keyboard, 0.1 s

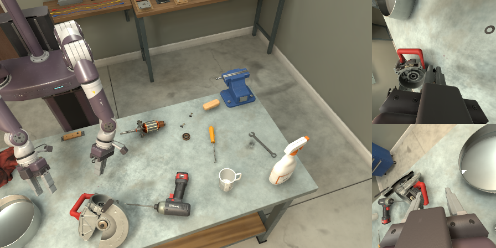R -560 935 437, 27 81 -52, -94 34 4, 56. L -399 1002 552, -29 81 -51, 34 58 74, 8. Base. Camera 2007, -3 78 62, 100 3 0

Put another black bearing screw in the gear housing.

L> d15 f3 s19 k3 e2 x3
